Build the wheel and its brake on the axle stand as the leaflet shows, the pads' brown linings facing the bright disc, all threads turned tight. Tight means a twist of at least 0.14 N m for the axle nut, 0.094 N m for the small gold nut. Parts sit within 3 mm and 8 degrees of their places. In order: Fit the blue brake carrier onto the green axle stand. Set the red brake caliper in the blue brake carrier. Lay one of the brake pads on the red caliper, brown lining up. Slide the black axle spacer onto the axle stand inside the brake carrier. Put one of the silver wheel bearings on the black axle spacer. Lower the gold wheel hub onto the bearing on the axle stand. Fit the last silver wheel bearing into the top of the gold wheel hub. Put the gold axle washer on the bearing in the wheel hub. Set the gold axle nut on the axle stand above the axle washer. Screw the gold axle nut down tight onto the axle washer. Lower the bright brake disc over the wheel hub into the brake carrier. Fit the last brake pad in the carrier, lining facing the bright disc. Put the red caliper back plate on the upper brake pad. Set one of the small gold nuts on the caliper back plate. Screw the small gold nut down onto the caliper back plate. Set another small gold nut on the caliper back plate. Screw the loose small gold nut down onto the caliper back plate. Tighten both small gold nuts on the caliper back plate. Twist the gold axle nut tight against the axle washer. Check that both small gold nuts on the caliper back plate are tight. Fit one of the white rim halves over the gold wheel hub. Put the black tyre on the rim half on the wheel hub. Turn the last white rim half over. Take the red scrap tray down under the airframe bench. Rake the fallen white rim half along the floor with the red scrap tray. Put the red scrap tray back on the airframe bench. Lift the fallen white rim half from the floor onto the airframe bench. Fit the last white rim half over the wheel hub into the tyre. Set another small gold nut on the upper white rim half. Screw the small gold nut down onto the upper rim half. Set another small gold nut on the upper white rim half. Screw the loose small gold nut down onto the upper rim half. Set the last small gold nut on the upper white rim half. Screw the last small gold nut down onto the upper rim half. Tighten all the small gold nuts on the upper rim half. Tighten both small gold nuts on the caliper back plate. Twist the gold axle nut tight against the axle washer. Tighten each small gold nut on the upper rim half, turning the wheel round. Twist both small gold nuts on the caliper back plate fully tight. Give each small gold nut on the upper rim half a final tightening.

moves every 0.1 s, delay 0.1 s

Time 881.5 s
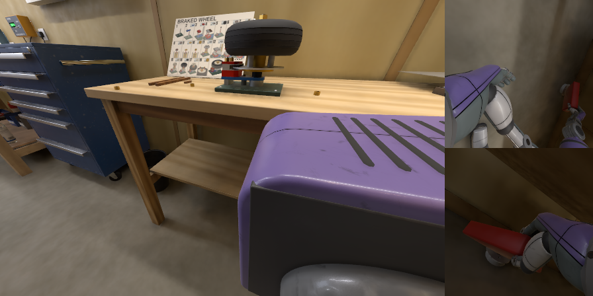C532 R567680374519585549536448578003t515533622i523552623m506550621r490544556e537605275 L468661276589500546516406470096t515526615i522382616m504381617r488380613e472601197 E431531

hold
R499498499496500502500
R499495497495500502500
R498494495494500502500
R498494494494500502500
R498493495494500503500
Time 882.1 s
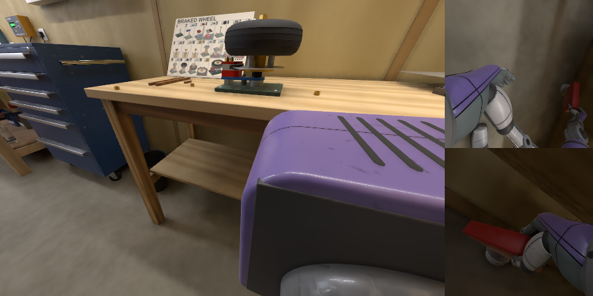C532 R567678373517587545536452580003t515534622i523552623m506550621r490544556e533606273 L468661276589500546516406470096t515526615i522382616m504381617r488380613e472601197 E431531

R498494495494500503500
R499497496
R500500498497500501500
hold
hold
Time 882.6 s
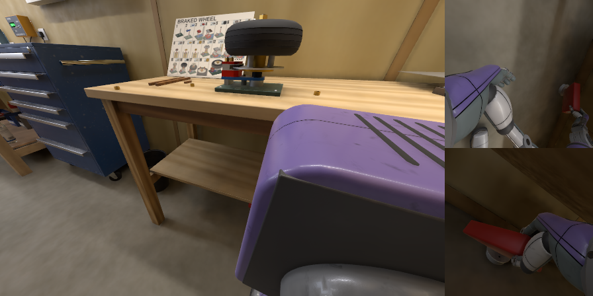C532 R566675371515590540537457582002t515534622i523552623m506550621r490544556e526606272 L468661276589500546516406470096t515526615i522382616m504381617r488380613e472601197 E431531

hold
Rm498483491 B500502500
B500505500
B500510500
B500514500
B500518500
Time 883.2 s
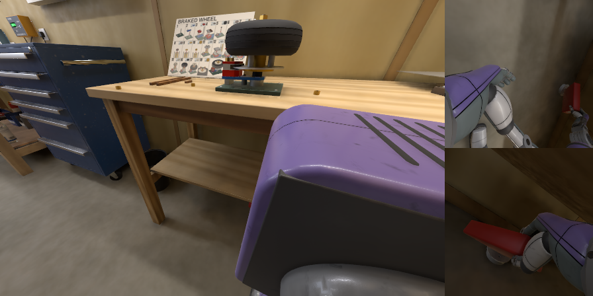C532 R566675371515590540537457582002t515534622i523552623m506551622r490544556e526606272 L468661276589500546516406470096t515526615i522382616m504381617r488380613e472601197 E431531

B500522500
B500525500
B500528500
B500531500
B500534500
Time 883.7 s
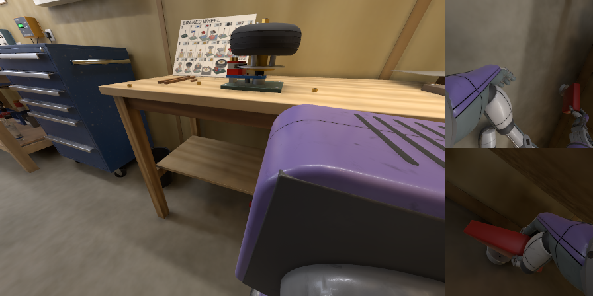C532 R566675371515590540537457582002t515534622i523552623m506551622r490544556e526606272 L468661276589500546516406470096t515526615i522382616m504381617r488380613e472601197 E431531

B500536500
B500537500
B500539501
B500540501
B500540500
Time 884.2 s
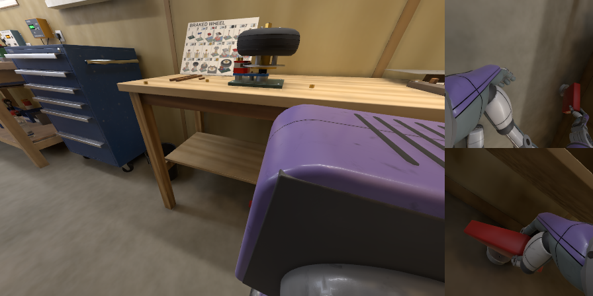C532 R566675371515590540537457582002t515534622i523552623m506551622r490544556e526606272 L468661276589500546516406470096t515526615i522382616m504381617r488380613e472601197 E431531

B500539500
B500540500
B500539500
B500537500
B500535500
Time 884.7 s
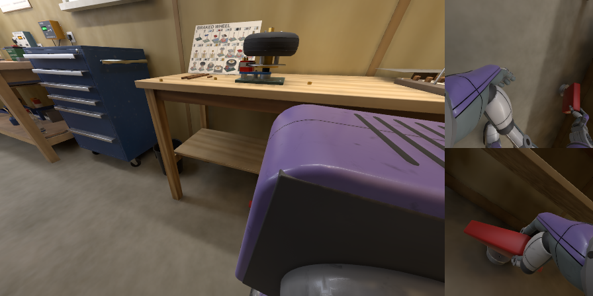C532 R566675371515590540537457582002t515534622i523552623m506551622r490544556e526606272 L468661276589500546516406470096t515526615i522382616m504381617r488380613e472601197 E431531

B500534500
B500532500
B500528500
B500525500
B500521500
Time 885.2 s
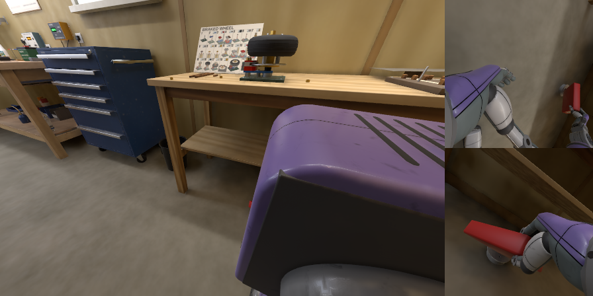C532 R566675371515590540537457582002t515534622i523552623m506551622r490544556e526606272 L468661276589500546516406470096t515526615i522382616m504381617r488380613e472601197 E431531

B500518500
B500514500
B500510500
B500506500
hold
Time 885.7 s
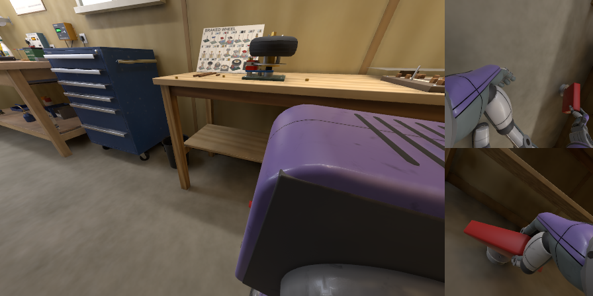C532 R566675371515590540537457582002t515534622i523552623m506551622r490544556e526606272 L468661276589500546516406470096t515526615i522382616m504381617r488380613e472601197 E431531

Rt504530486m499483489
hold
hold
hold
R500499500500500500500m499483490
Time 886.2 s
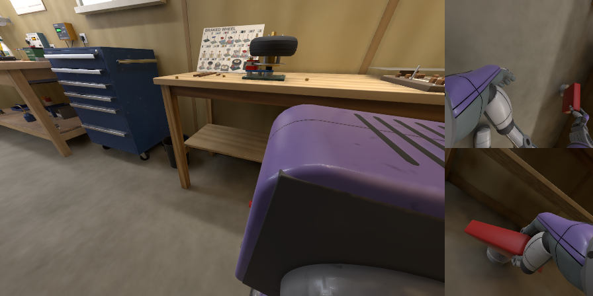C532 R566675371515590540537457582002t515534622i523552623m505551622r490544556e526606272 L468661276589500546516406470096t515526615i522382616m504381617r488380613e472601197 E431531

hold
R500500500e494500504
Re490499506
Re490499506
Re489499507
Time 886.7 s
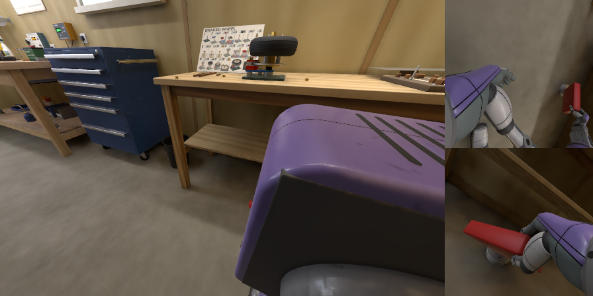C532 R566675371515590541537457582002t516534622i523552623m506550622r490544556e525606272 L468661276589500546516406470096t515526615i522382616m504381617r488380613e472601197 E431531

Re487499509
Re483498512
Re480496516
R500501500e478495520
Re477493524
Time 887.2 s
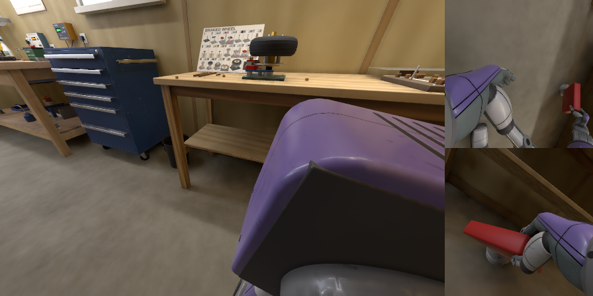C532 R566675371515590541537457582002t515534622i523552623m506550622r490544556e519605276 L468661276589500546516406470096t515526615i522382616m504381617r488380613e472601197 E431531

Re478491527
Re480489529
Re482488532
Rt502530486m498483489e485486534
R499498499500500500500e489489524
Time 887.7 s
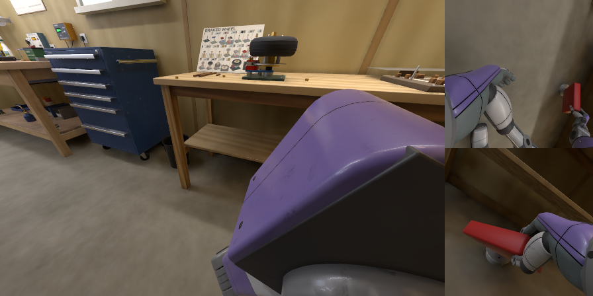C532 R566675371515590541537457582002t515534622i523552623m506550622r490544556e508600290 L468661276589500546516406470096t515526615i522382616m504381617r488380613e472601197 E431531

R498493497e490494507
R499489495501500500500
R498488495501500499500
R497485495503500499500
R496480493506500498500
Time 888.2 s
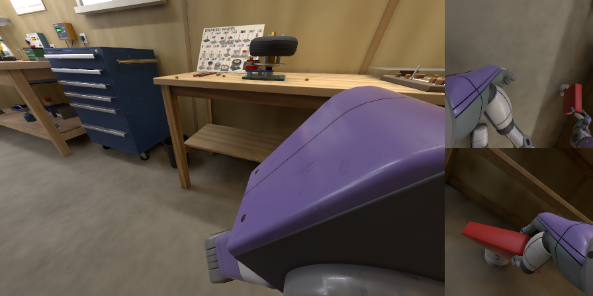C532 R565671369515589542537455582002t515534622i523552623m506550621r490544556e503597294 L468661276589500546516406470096t515526615i522382616m504381617r488380613e472601197 E431531

R494475491509500496500
R492473490511500495500e483497485
R492472490513500495500e483495490
R492473491513500495500e483492496
R494480493510500496500e487493501
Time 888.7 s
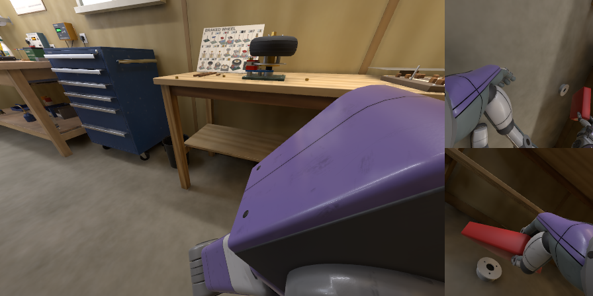C532 R562659365521581555534441574002t515534622i523552623m506550621r490544556e494595287 L468661276589500546516406470096t515526615i522382616m504381617r488380613e472601197 E431531

R497489497e494496502
hold
hold
hold
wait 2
R500501500
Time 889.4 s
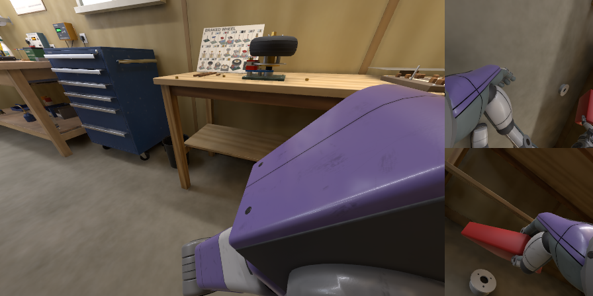C532 R560653364523575562531434569002t515534622i523552623m506550621r490544556e491593288 L468661276589500546516406470096t515526615i522382616m504381617r488380613e472601197 E431531

hold
hold
hold
B497500504
B488500516
B475499533
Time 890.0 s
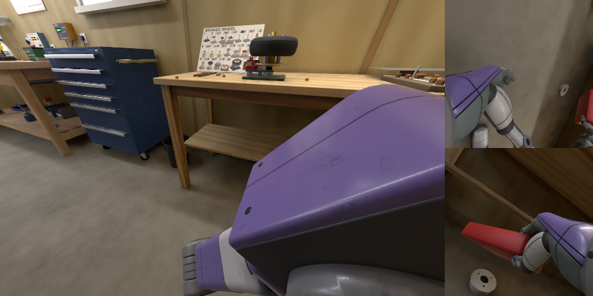C532 R561654364523575562531434569002t515534622i523552623m506550621r490544556e491593288 L468661276589500546516406470096t515526615i522382616m504381617r488380613e472601197 E431531

B462498549
R500499499 B452497561
B446497568
B445497570
B448497567
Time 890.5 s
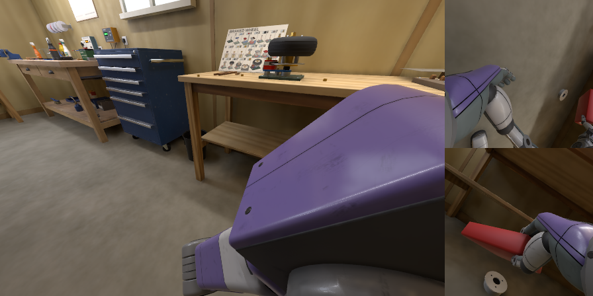C532 R560654364523575562531434569002t515534622i523552623m506550621r490544556e491593288 L468661276589500546516406470096t515526615i522382616m504381617r488380613e472601197 E431531

B454497559
B462498549
B475499532
B490500514
hold
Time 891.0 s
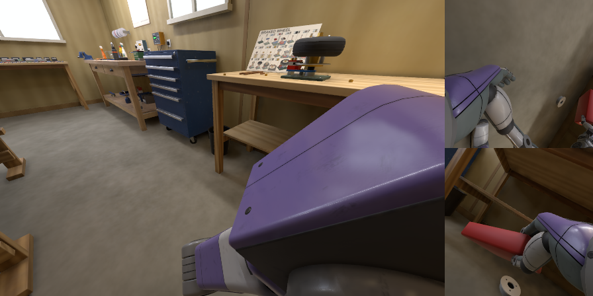C532 R560654364523575562532434568002t515534622i523552623m506550621r490544556e491594288 L467661276589500546516406470096t515526615i522382616m504381617r488380613e472601197 E431531

hold
hold
hold
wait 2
R500498503
R500494508501498500500
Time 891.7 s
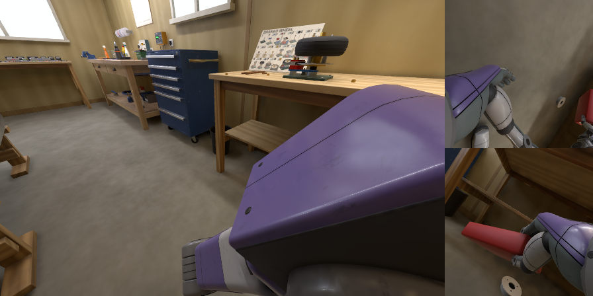C532 R560654364523575562531434569002t515534622i523552623m506550621r490544556e491593288 L468661276589500546516406470096t515526615i522382616m504381617r488380613e472601197 E431531

R499490514501496500500
R499485519501495499500
R498480526501493499500
R497476531501492500500e509503506
R496472535502490500500e511504506
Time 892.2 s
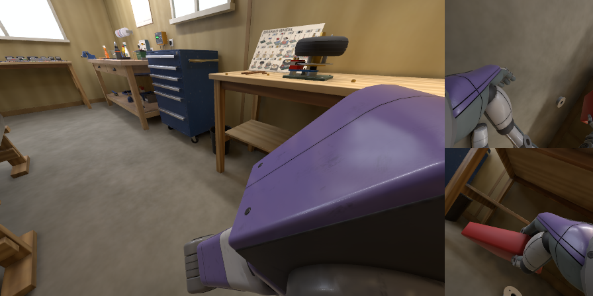C532 R560648372519575564526434570002t515534622i523552623m506550621r490544556e493594290 L468661276589500546516406470096t515526615i522382616m504381617r488380613e472601197 E431531

R493467538502488499500e514505508
R490463540502487499500e517505509
R487460542503486500500e520506509
R483457542503486500500e524507509
R480457540503486500500e527507508
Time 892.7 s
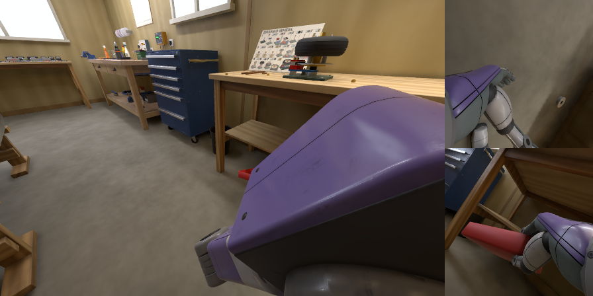C532 R555631393505573568510432573002t515534622i523552623m506550621r490544556e500596294 L468661276589500546516406470096t515526615i522382616m504381617r488380613e472601197 E431531

R476455538503486500500e530507507
R473457534503488500500e533507505
R469459531503490501500e535507503
R468462526503493501500e537506501
R468466521504496501500e537505500
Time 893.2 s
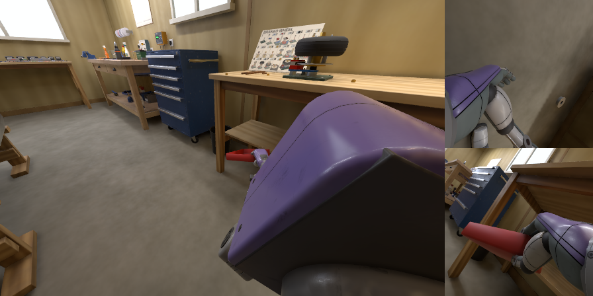C532 R542609412490571569494430571002t515534622i523552623m506550621r490544556e516599298 L468661276589500546516406470096t515526615i522382616m504381617r488380613e472601197 E431531

R470471516504500501500e533503500
R473477511503502501500e526501500
R476481508503504501500e518499502
R477484506503505501500e512499502
R478486504503505501500e507499503
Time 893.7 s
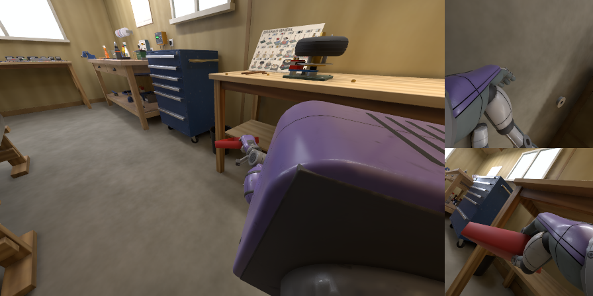C532 R526595420490569572494428569002t515534622i523552623m506550621r490544556e530600299 L468661276589500546516406470096t515526615i522382616m504381617r488380613e472601197 E431531

R480488503503505501500e504499503
R481489502503506501500e502499504
R481490501502507500500e503498504
R481491499502506500500e505497505
R480492498502506501500e508496507
